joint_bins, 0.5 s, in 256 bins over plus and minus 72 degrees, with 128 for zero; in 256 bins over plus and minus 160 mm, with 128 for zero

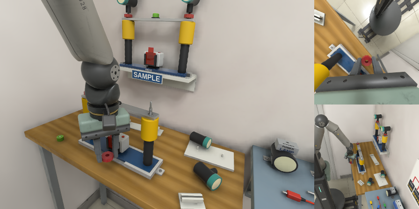R joints 99 16 10 136 -6 28 -50, 42 -344 100, 0 -1 -100, 56 83 -1, 31. Torso joints 517. Base. Camera -216 -95 394, 41 -83 -38, -88 -46 7

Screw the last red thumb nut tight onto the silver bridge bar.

135 110 132 107 135 166 88 0 128 128 128 128
